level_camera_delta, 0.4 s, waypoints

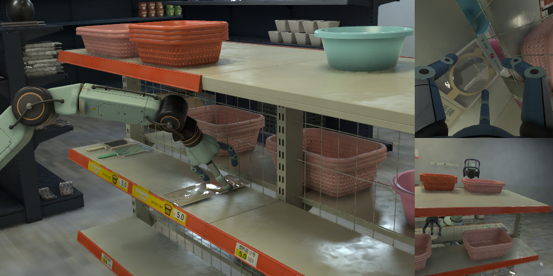R 27 497 1455, 50 79 35, 82 -30 -49, 92, tips 0 -61 147, 39 22 147, -48 31 147. Camera 534, -1 26 97, 100 4 0

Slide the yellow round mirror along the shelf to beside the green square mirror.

R500494500500500500485t500504500i499500500m506493500
